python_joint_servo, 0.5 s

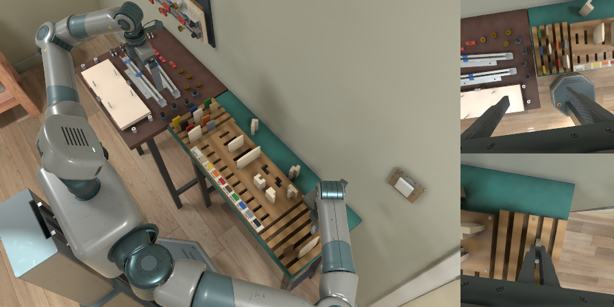R joints 80 55 -86 105 -97 87 -130, 582 -338 32, 0 0 -100, 1 -100 0, 9. L joints 112 75 -84 124 -69 109 -127, 418 412 273, 0 0 -100, 0 -100 0, 128. Torso joints 721. Base. Camera 144 -550 1200, 28 46 -84, 80 -60 -6
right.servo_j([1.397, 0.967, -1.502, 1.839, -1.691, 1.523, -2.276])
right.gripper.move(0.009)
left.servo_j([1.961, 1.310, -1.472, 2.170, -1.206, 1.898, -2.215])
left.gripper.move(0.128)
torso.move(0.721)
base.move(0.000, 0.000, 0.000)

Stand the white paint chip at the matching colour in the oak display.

right.servo_j([1.554, 0.870, -1.478, 1.925, -1.559, 1.648, -2.092])
right.gripper.move(0.000)
left.servo_j([1.973, 1.309, -1.484, 2.168, -1.204, 1.896, -2.217])
torso.move(0.720)
